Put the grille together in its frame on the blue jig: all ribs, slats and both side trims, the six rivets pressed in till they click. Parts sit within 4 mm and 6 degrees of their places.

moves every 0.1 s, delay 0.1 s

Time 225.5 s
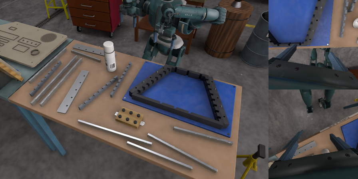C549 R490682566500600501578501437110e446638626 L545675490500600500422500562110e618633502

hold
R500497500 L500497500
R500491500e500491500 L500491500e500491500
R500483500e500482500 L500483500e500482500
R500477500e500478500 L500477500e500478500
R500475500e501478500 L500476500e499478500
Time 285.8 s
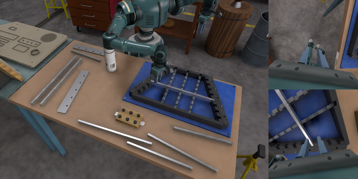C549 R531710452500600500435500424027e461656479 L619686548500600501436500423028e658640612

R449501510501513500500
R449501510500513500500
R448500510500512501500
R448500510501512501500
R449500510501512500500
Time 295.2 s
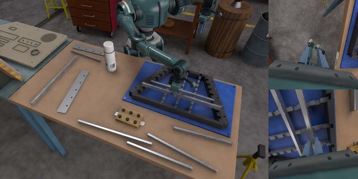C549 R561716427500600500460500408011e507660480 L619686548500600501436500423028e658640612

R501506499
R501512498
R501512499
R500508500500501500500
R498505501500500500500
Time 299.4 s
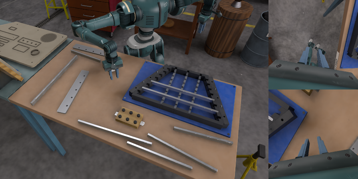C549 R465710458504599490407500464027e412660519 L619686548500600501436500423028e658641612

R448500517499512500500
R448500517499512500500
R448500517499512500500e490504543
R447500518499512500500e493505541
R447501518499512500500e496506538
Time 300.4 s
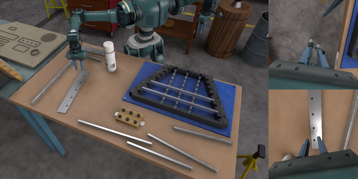C549 R407710477498599484401500510027e405664561 L619686548500600501436500423028e658640612

R447501518499512500500
R447501517498512501500
R449505516498512501500e502504510
R454514513499511501500e501507503
R461523508499509500500
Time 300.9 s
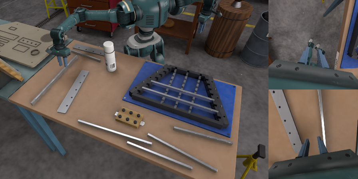C549 R379714486494598482405501532027e406665567 L619686548500600501436500423028e658640612

R476525503499505500500
R490522499500502501500
R497513498
hold
hold
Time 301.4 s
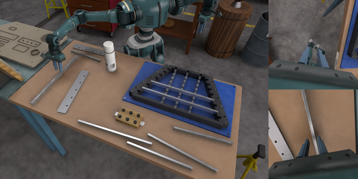C549 R372723486493598482407500537027e406667566 L619686548500600501436500423028e658640612

hold
R500500500
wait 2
R499511498
R498522496
R498526495e500511492
R498523496
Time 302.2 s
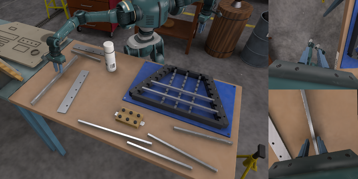C549 R371729485493598482407500537027e406670564 L619686548500600501436500423028e658640612

R499513498
R500504500
hold
R500500500500500500472
hold
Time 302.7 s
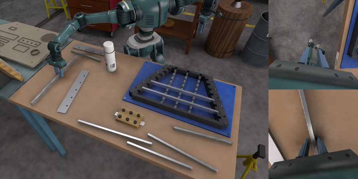C549 R371734484493598481407500537027e406671563 L619686548500600501436500423028e658640612

hold
hold
hold
hold
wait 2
R500488500
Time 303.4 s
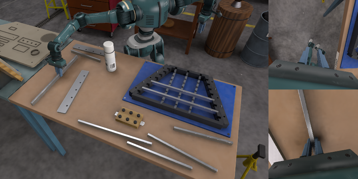C549 R371734484493598481407500537012e406671563 L619686548500600501436500423028e658640612

R500475499
R504462498500499500500e499489502
R509455495500498500500e499490500
R521458490500495500500
R534467483500492500500
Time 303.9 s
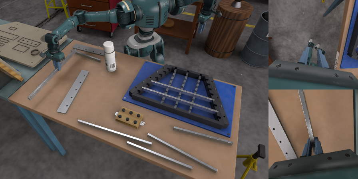C549 R376714482494598481406500533012e405665563 L619686548500600501436500423028e658640611

R543481478500490500500
R548492476500488500500e499501488
R550498475499487500500
R550499475499487499500
R551500475500487499500
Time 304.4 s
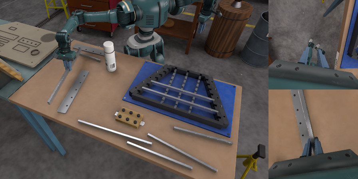C549 R402709469498598480401500511012e404664555 L619686548500600501436500423028e658640611

R550500475500488500500e500498475
R550500476500488500500e502501471
R550499476500487499500
R550499476499488499500
R551500478499488500500
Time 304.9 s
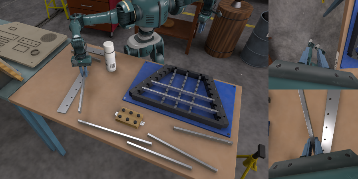C549 R430709456503598480401501487012e406662538 L619686548500600501436500423028e658640612

R551499478500487500500
R551499478500487500500
R552499479500488500500
R552499480499488499500
R552499481499488499500
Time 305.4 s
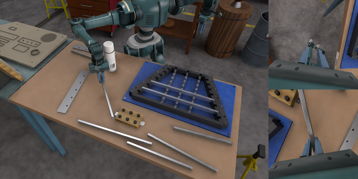C549 R459709445507598482407500464012e413659517 L619686548500600501436500423028e658640612

R552500482500488500500
R553500482500488500500
R553499483499487500500
R553499484499487500500e531495467 Le500501500
R553499484500488499500
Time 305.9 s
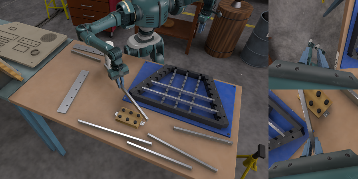C549 R488709435511598484418500443012e428658497 L619686548500600501436500423028e658640612

R553498485500488499500
R554500486499487500500
R554500486499488500500
R554499487500488499500
R554499487500488499500
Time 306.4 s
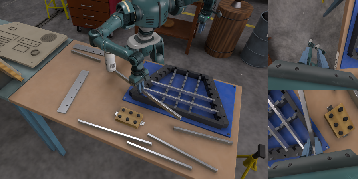C549 R518709428515598488434501425012e451657482 L619686548500600501436500423028e658640611

R553500487499488500500
R553500487499488500500
R553500487499488499500
R550503488499488499500
R545508489500489500500
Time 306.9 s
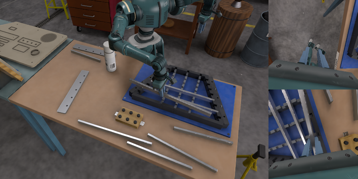C549 R547710421518598491453501412012e481658476 L619686548500600501436500423028e658640611

R531513492500493500500
R517515495499497500500
R506510497499499500500
R501503499
hold
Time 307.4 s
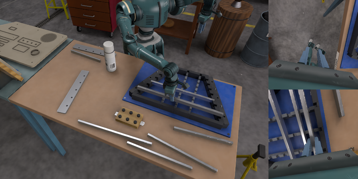C549 R557715418518598492460500408012e495660477 L619686548500600501436500423028e658640611

hold
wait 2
R499506500
R499512500
R499513500
R500509500
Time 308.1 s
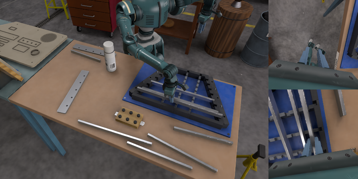C549 R557719418518598492460500408012e495662477 L619686548500600501436500423028e658640612

R501504499
R502502498500499500500
R502502499500500500500
R500502500
R500505500
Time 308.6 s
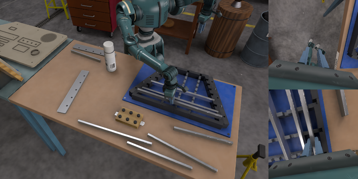C549 R557721418518598492460500408012e496663477 L619686548500600501436500423028e658640611

R499508500
R499510500
R500511500
R500507500
hold
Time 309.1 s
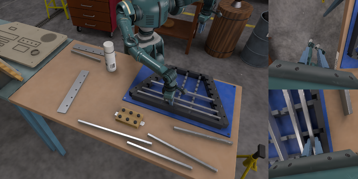C549 R557726418518598492460500408012e496666477 L619686548500600501436500423028e658640611

hold
R500501500500500500512
hold
hold
hold
hold
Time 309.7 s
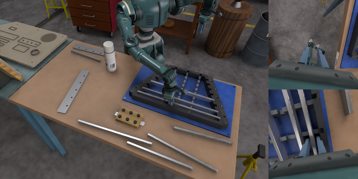C549 R557726418518598492460500408024e496666477 L619686548500600501436500423028e658640611

hold
R500490500
R500479500
R500470500
R500467500500500500504
R500470500
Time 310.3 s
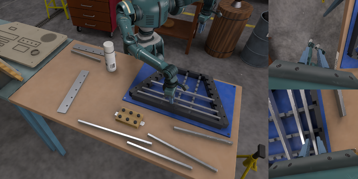C549 R557714418518598492460500408024e495660477 L619686548500600501436500423028e658640611

R500478500
R501489499
R501497500
hold
hold
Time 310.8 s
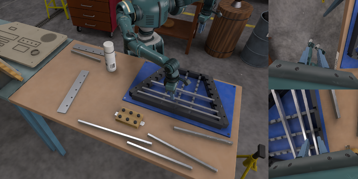C549 R557708418518598492460500408028e496657477 L619686548500600501436500423028e658640611

hold
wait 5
B501501505
B505504518
B510508534
R502501500 B513512549
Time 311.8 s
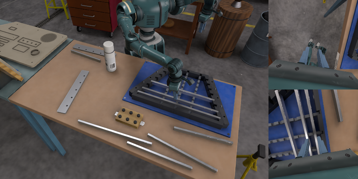C549 R568708419519598493465500406028e504657474 L623686552500600501441501420028e659640617

B515514559
B516515562
B516514559
B513511549
B509508534
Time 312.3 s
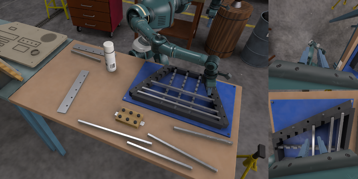C549 R617709429519598498486500401028e541657469 L641686571500600500460500408028e661640643

B505504517
B504500510
B507496519
B514494537
B521493553
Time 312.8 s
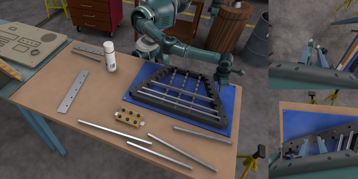C549 R633708433520598499495500400028e554657466 L644686577500600500468500405028e659640650

B525493561
B525492562
B523493557
B518494546
B512496530
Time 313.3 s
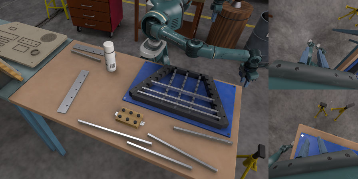C549 R671709445519598504517500401028e587657461 L652686588500600500489500401028e649640663

B504498512
hold
hold
hold
hold
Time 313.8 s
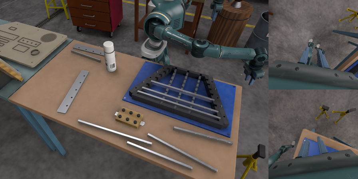C549 R674708447519598504519500402028e590657461 L652686589500600500491500400028e648640664

hold
hold
R491500493500501501500
R481501484499503501500
R470501474498505501500
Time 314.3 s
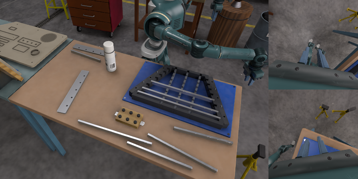C549 R670709444519598503517500401028e586657457 L652686589500600500491500400028e648640664

R463500469499506502500
R459500465499507503500
R458501465498507503500
R457501465498507503500
R457501464499507503500
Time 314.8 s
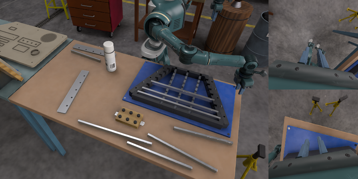C549 R648709425514599497504497400028e568657445 L652686589500600500491500400028e648640664

R457501464499507503500
R456501464498507504500
R457501465498507504500
R458501465498507503500
R457501464498507503500
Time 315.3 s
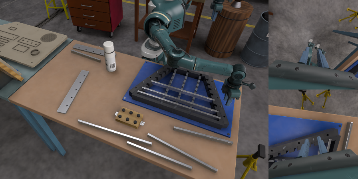C549 R625710405508599493491494401028e552657440 L652686589500600500491500400028e648640664

R456501465499507503500
R456501465499507503500
R457501465499507503500
R457503465499507503500
R458506466499507503500
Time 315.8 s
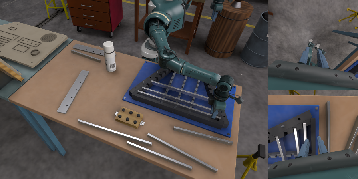C549 R600710385501600490478491403028e542658438 L652686589500600500491500400028e648640664

R463515469499506503500
R470524474499505503500
R482526483499503502500
R492522491
R498513497
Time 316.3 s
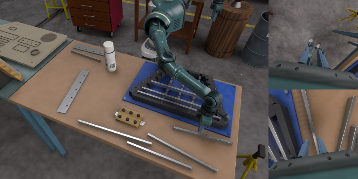C549 R587722373497599489471489405028e543662439 L652686589500600500491500400028e648640664

R500504499
hold
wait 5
R499500500
hold
hold
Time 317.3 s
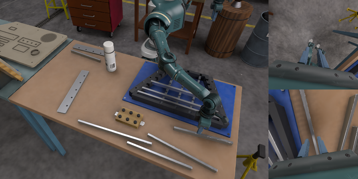C549 R587723373497599489471489405028e543662439 L652686589500600500491500400028e648640664

hold
R500511499
R499522498
R498525497
R499522498499500500500
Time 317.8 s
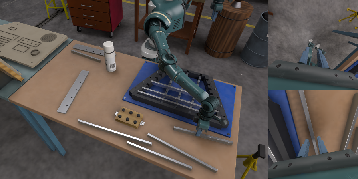C549 R586730372497599489471489405028e545666439 L652686589500600500491500400028e648640664

R499514499
hold
hold
R500499500500500500472
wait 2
R500500500
hold
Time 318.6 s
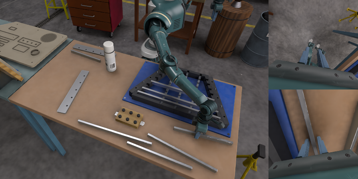C549 R586734372497599488471488405028e546667439 L652686589500600500491500400028e648640664

hold
hold
hold
hold
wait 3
R500489500
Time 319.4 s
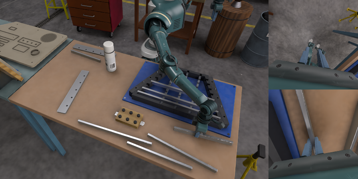C549 R586734372497599488471488405012e546667439 L652686589500600500491500400028e648640664

R500476500
R500463504
R500456510e482478498 Le500500500
R499458523501501500500
R498467538502502499500
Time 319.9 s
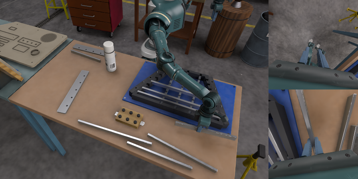C549 R586716375497599488471488405011e536658438 L652686589500600500491500400028e648640664

R496480548502502499500
R496492553502502499500
R497498555503502500500
R497500556503502500500
R497501556503502499500
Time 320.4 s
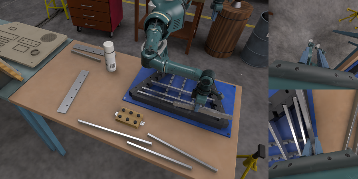C549 R584709402497600491467491406011e516658441 L652686589500600500491500400028e648640664

R497501557503502499500
R496501556503502500500
R497501556503502500500
R497500556503502499500
R497500557503502499500
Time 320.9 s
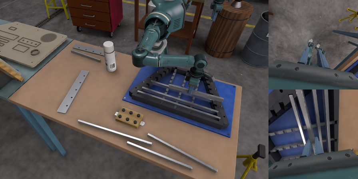C549 R581709433498600495464495407011e507659444 L652686589500600500491500400028e648640664

R497501557503502499500
R497502556503502499500
R498505553503502499500
R498509548503501500500
R499514534
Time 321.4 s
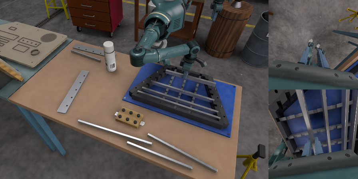C549 R579710463500600499460499408011e507659444 L652686589500600500491500400028e648640664

R499517520502501500500
R500511509
hold
hold
hold
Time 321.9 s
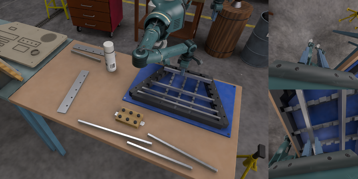C549 R579715471499600501460501409011e509660443 L652686589500600500491500400028e648640664

hold
R500506500
R501512500499499500500
R501512500
R500508500
R498505500
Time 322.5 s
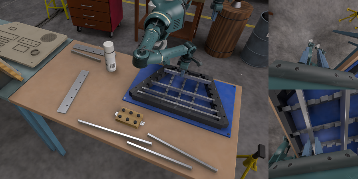C549 R579720471499600500460500408011e509660443 L652686589500600500491500400028e648640664

R497503501
R499502501
R500503500500501500500
R500505500
R501507499500500500500
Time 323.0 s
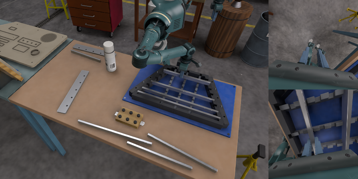C549 R578722471500600500460500408011e509660443 L652686589500600500491500400028e648640664

R501510499
R500512500
hold
R500502500
hold
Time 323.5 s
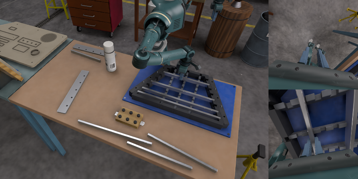C549 R578726471499600500460500408011e510661443 L652686589500600500491500400028e648640664

hold
R500501500500499500512
hold
hold
hold
hold
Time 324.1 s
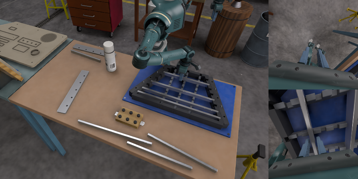C549 R578726471499600500461500408023e510661443 L652686589500600500491500400028e648640664

hold
hold
R500490500
R500478498
R498469491
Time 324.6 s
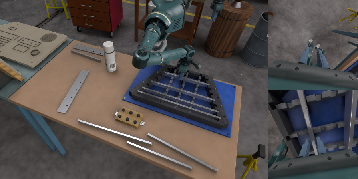C549 R578721471499600500461500408023e509660443 L652686589500600500491500400028e648640664

R495467482499501500504
R492475467497501499500
R489486455496501499500
R488495450496501499500
R488499449496502499500
